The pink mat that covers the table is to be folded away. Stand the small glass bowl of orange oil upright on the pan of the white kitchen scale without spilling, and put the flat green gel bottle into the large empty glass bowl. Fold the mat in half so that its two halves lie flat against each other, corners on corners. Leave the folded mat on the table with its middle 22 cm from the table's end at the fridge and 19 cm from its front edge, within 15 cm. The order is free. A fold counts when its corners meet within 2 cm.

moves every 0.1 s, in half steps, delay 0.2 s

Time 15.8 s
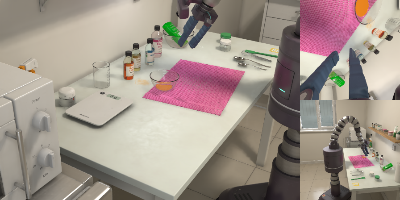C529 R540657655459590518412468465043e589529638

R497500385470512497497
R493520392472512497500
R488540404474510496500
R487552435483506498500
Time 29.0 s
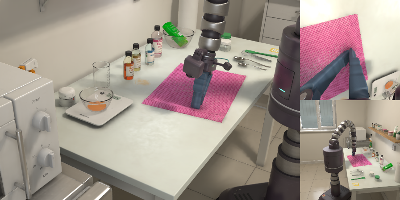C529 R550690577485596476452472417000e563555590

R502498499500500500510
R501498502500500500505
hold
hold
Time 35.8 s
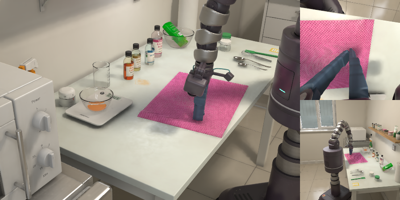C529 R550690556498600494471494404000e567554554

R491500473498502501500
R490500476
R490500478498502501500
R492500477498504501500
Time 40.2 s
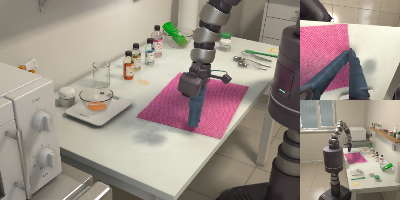C529 R544685542492598480466478408000e572553549

R528518569494496502500
R517524543e495532520
R512518524e501524502
hold
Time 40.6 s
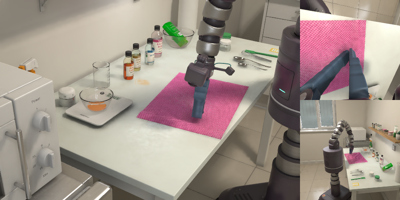C529 R549688555490596474469472409000e569554561

hold
hold
hold
hold
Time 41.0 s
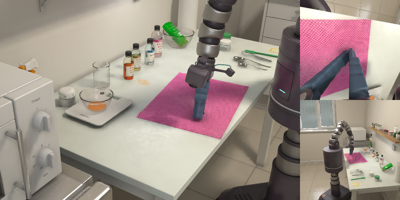C529 R549689557491596474469473409000e569557561

R502498499
R502502499
R502504499
R501504502
R501504502
R502498499
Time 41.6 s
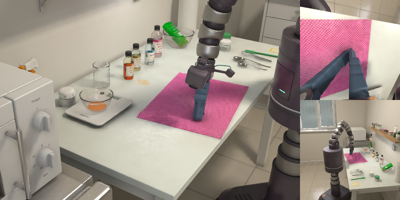C529 R549690557491596474469473409000e569558561

R502496501
hold
hold
hold
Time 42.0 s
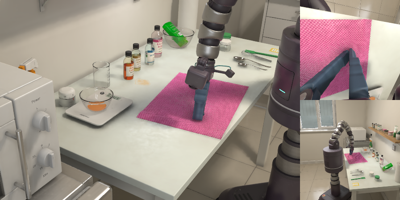C529 R549690557491596474469473409000e569558561

hold
R500500500
R500502500
R499502498
R498502494
R496502486
R495502481
R494500479
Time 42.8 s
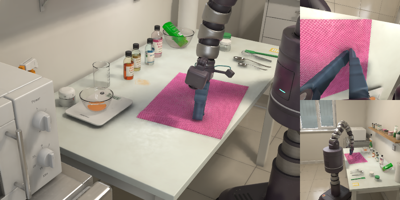C529 R549690557491596474469473409000e569558561

R494500479
R502498501500500500500
hold
hold
hold
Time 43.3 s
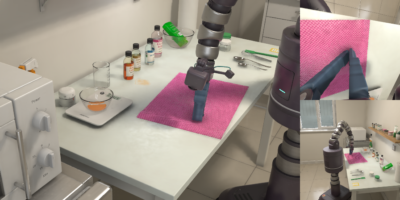C529 R549690555491596475469473409000e569558560

hold
R504492501508500498500
R505486503513500495500
R503488503521500493500
R499492504529500491500
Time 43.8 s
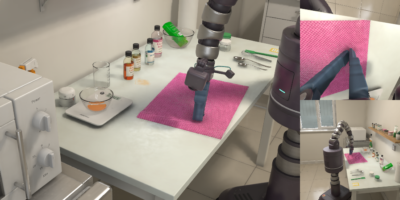C529 R549690555493597478469477408000e569557559

R499494502531500492500
R502496506533502491500
R504496507530502490500
R504498509529502491500e509522479
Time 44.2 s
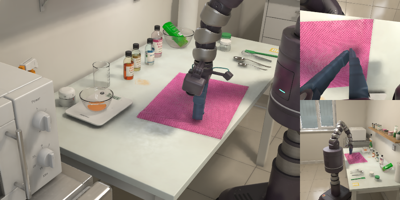C529 R549688555500600498469498405000e574556548

R502498508521502494500e491512490
R502498506514502496500e489508497
R500496506508502498500
hold
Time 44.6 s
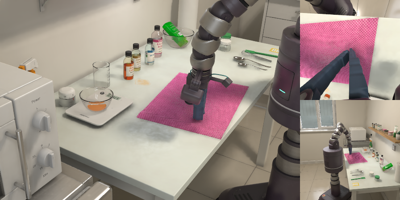C529 R550688556506598518468519407000e579561540

hold
hold
hold
R502498501
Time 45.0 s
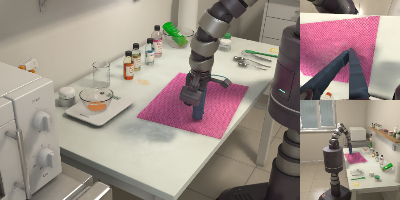C529 R549688557506598520468521408000e578562540

R502502501
R502504501e485500498
R502504499e484498496
R502504499e491502498
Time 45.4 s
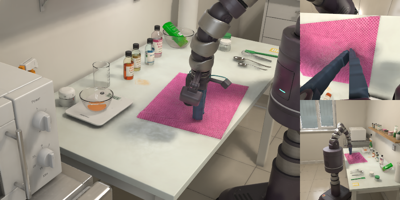C529 R549689557506598520468521408000e578562541

R501502502e489502499
R501498502e498502501
Re504504501
hold
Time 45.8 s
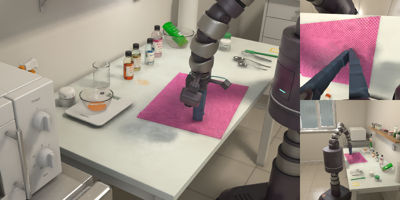C529 R550690557507598520468521408000e575561540

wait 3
R501500502
R500502500
R499502498e487500499
R498502492e487500497
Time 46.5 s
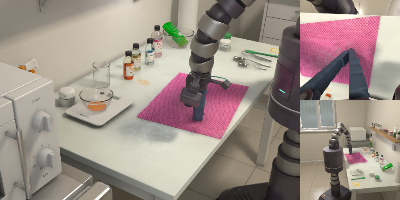C529 R550690557507598520468521408000e576562540

R496502486e491502496
R493502481e493502496
R492502477e493504496
R491502473e490504494
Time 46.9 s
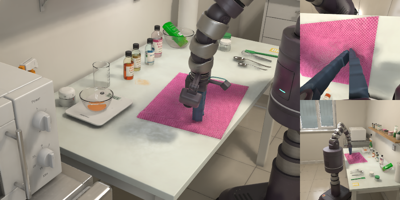C529 R549690555507598520468521408000e574561539

R490502470
R490502468
R489502472
R492502475
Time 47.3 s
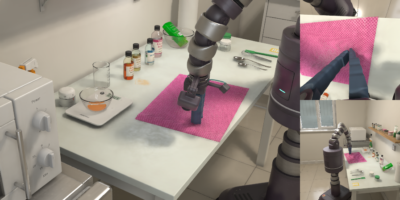C529 R547690550507598521468522408000e573561538

R493502475
R493502475
R493502481
R495502487
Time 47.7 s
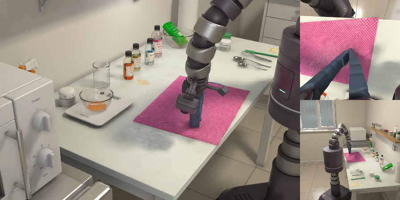C529 R546690546507598521468522408000e572563538

hold
hold
hold
R496502491
R492502486
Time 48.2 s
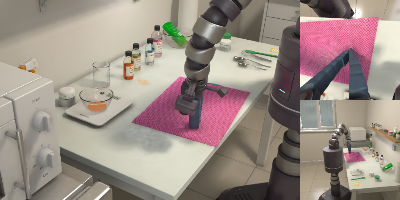C529 R545690544507598520468522408000e571563538

R489502482
R488502476
R484502471498502501500
R484502469
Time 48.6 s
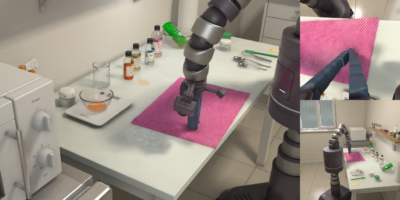C529 R543690541507598520468521408000e569564538

R481502468
R478502464499502502500
R483502465
R482500463
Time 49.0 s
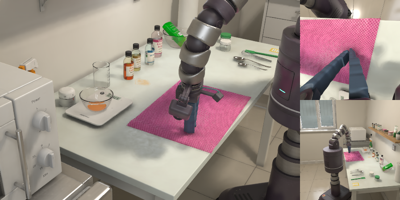C529 R539690535507598520467522408000e566566538

R482500463496502501500
R485500467
R485500465499502502500
R485500465
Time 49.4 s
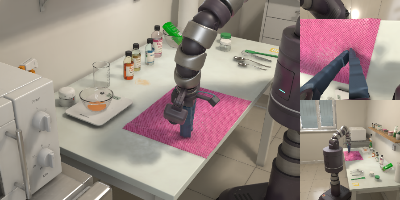C529 R536690529508598520465522409000e563569537

R487500466498502501500
R487500464498502501500
R489500466
R489498464
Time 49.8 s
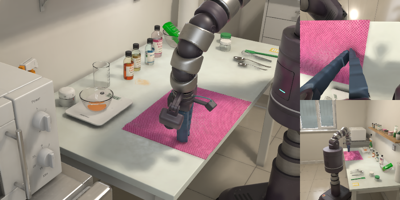C529 R533690521508598520464522409000e560573536

R488498462498502501500
R491500465
R491498465499502502500
R491498465
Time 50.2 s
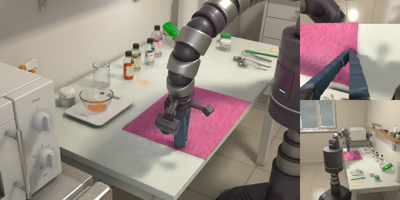C529 R530690514509598520463521410000e557578533

R490498463498502501500
R494498469
R491494465
R496496468501502502500
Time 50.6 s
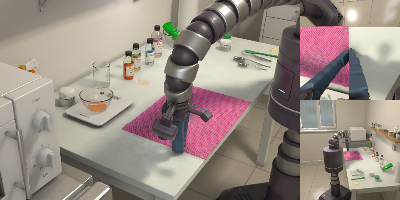C529 R527690505509598519461521410000e556585528

R495496464
R494496469e505512457
R496498470e506508461
R498496478500502500500e507518469
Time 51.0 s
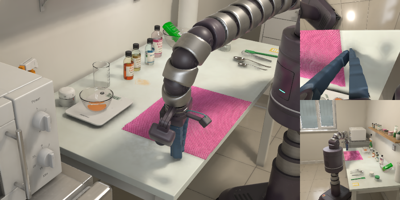C529 R526690499509598519461521411000e557591524

R500500484e507524480
R497494488e507512486
R501496496
R502494499501500502500
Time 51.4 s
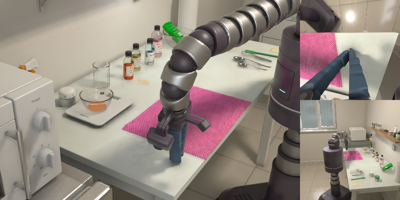C529 R525690494509598519460521411000e558593517

hold
hold
hold
hold
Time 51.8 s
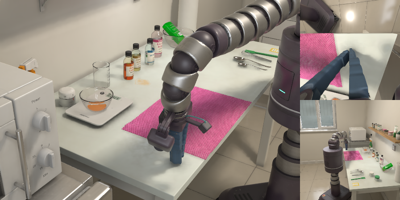C529 R525690493509598519460521411000e559593516

R499494504
hold
R499496504
hold
hold
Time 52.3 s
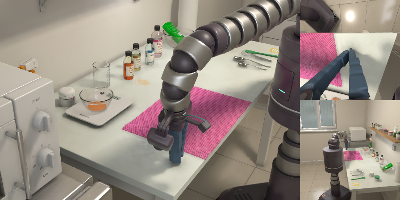C529 R525690494508598519460521411000e559593516

hold
R505480513
R509468529
R514468548500498500500
R519480559499494498500e496438540
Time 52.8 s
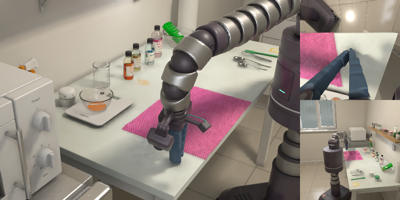C529 R525689495509598519460521411000e558590517

R522484571501494498500
R524492578501494498500
R528494586501492498500
R528494592501492498500
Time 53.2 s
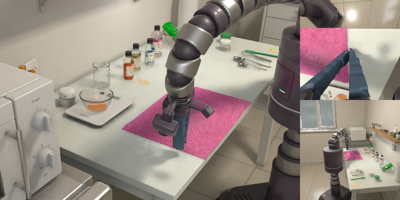C529 R529685507508598520462521410000e558574524

R530496593503492497500
R529500589504492499500
R524506576504494499500
R518518553
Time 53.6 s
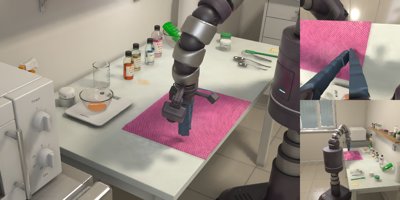C529 R534684526507597521468522408000e562563531

R510520530
R504512514
R503500503500498500500
R502496499
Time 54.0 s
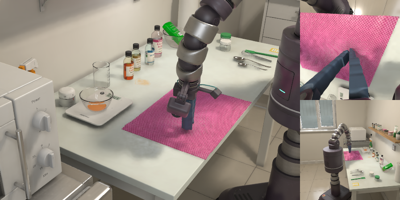C529 R538688538507597522470524407000e563562535

hold
hold
hold
R502498499
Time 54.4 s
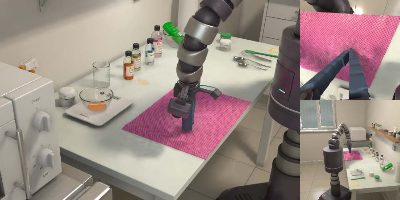C529 R538689538507597523471524407000e563562535

hold
R502496499
R502496499
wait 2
R501498502
R501502502
R502504501
R502504501
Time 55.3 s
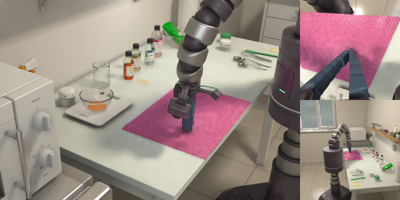C529 R538689538507597523471524407000e563562534

R502504501
R501504502
R501496502
hold
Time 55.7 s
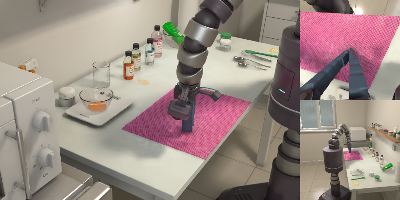C529 R538690538507597523471524407000e563563534

R502498501
hold
hold
hold
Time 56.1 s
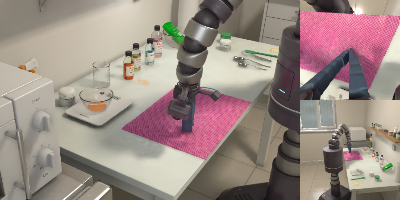C529 R538690538507597523471524407000e563563534

R502500501
R500504500
R501504496
R500504492
R496504485
R494504477
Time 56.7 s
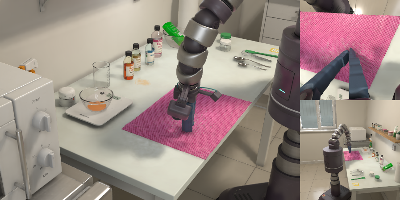C529 R538690538507597523471524407000e563564534

R492504469
R491504465
R490504461
R490504461
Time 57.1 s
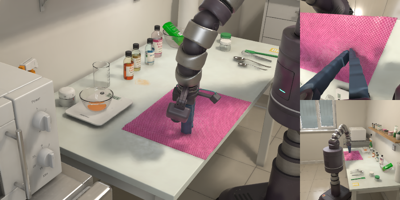C529 R537690534508597523471525407000e562565533

R490504461
R489504459
R492504463
R492504463
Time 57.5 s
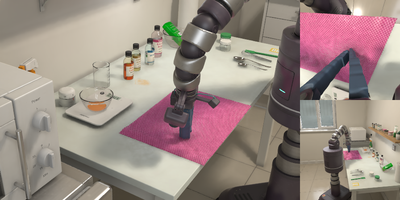C529 R535690527508597523471525407000e561568530

R489504459
R490504463
R490504463
R490504461
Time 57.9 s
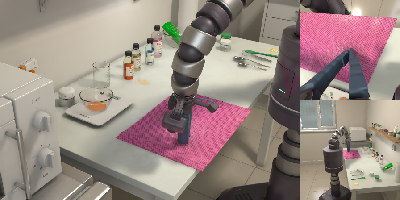C529 R533690520508597524471525407000e560572528

R492504463
R492506461
R493506467
R494504469
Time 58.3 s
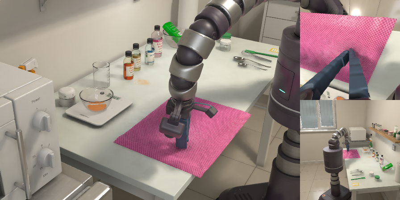C529 R531690512508597523471525407000e559577525

R493504475
R497504482
hold
hold
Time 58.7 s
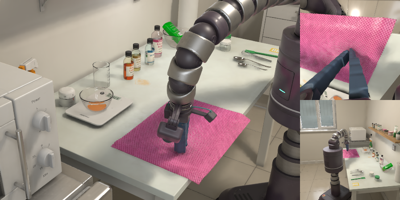C529 R529690507508597523471525407000e558581523

hold
R503490497503494503506
R507474496508486506509
R514458496510478508500
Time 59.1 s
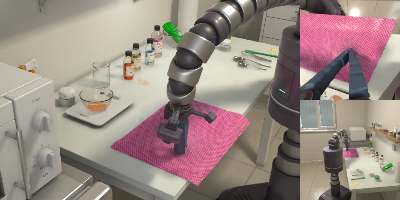C529 R529690506507597523471524407000e558581523

R518452499513472509505
R525460502516470512500
R535474499516468512505
R537482499515468511500
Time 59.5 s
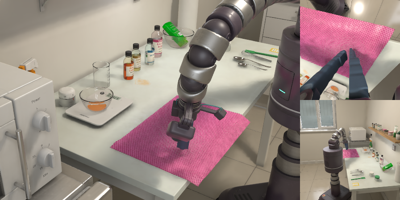C529 R531683505498595530484529406013e566574517

R542490502515468511505
R541496500515468511500
R541496500515468511505
R542498502515468509500
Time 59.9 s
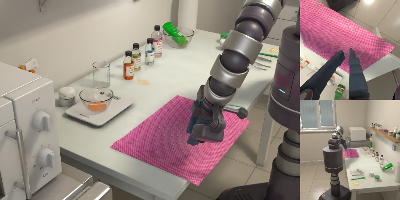C529 R539680505481591538504539408023e582569510

R541496500515468511505e584502464
R541494498515470511500e585500459
R542496495513470511504e588504465
R541496500515468511500e591508470
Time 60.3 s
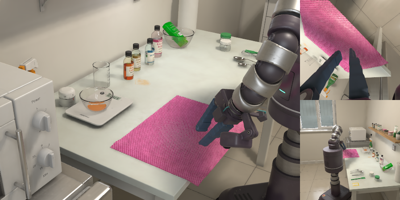C529 R548680505464584541522550416033e600568503

R541496498513466511505e594510472
R541494500515468511500e591512476
R545496497515468511505e592518480
R544498495515468511500e591522485
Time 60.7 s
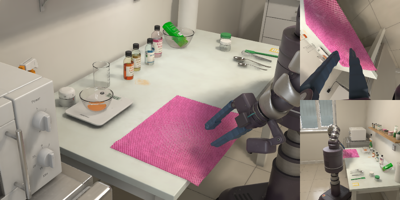C529 R556680504448576538537560429042e620569497

R543500497515470511505e586524490
R543504499515470511500e583532495
R544514503516470512504e582546497
R545534505516472514500e572566498
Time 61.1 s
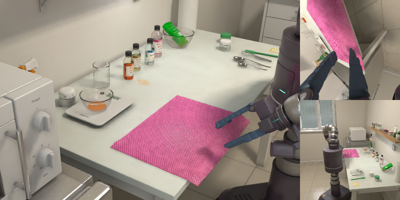C529 R565680503433568531547571447052e641573494

R540554512517478516500e549586498
R527570518514486515500e514596490
R514576521509494512500e482598488
R505564519506500509500e469578493
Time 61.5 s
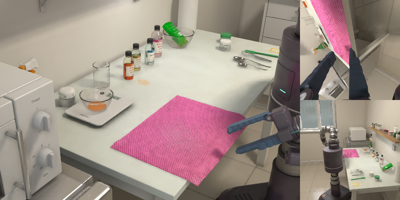C529 R574688505421556523548581466056e656587494

R504546515503500505500
R503522510
R501504502
R501498502500500500500
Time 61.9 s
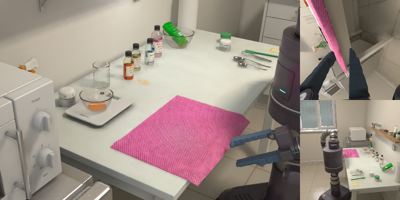C529 R576702508416548525542587473056e652605492

hold
hold
R488496511
R471494524
